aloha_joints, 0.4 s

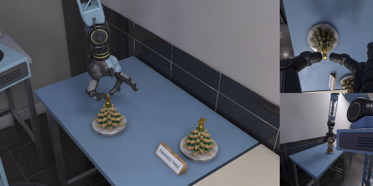R joints 50 29 7 140 -7 7 -23, 376 -291 146, 8 -2 -100, 96 -25 9, 16, tips 0 -22 158, 30 109 169, 0 17 160, -30 106 170. Torso joints 627. Camera -445 -1141 971, 63 53 -57, 64 -77 -1
[0.877, 0.499, 0.117, 2.449, -0.121, 0.121, -0.400, 0.11, 0.000, -0.022, 0.158, 0.030, 0.109, 0.169, 0.000, 0.017, 0.160, -0.030, 0.106, 0.170, 0.627]

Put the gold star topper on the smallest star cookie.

[0.897, 0.377, 0.166, 2.461, -0.095, 0.233, -0.397, 0.34, 0.000, -0.040, 0.163, 0.030, 0.123, 0.158, 0.000, 0.037, 0.163, -0.030, 0.123, 0.158, 0.627]
